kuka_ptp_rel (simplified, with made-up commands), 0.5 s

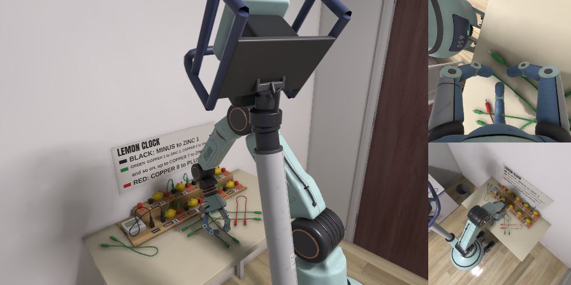R joints -2 23 111 5 67 5, 304 33 38, -51 7 -86, 85 -9 -52, 28, tips 0 -22 133, 19 11 132, -19 11 133. Torso joints 195. Base. Camera -300 563 697, 72 -60 -34, -65 -76 -4

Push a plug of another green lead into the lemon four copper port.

PTP_REL {A1 -1.58, A2 0.39, A3 0.79, A4 -0.79, A5 -0.29, A6 1.44}
GRIP(27.9)
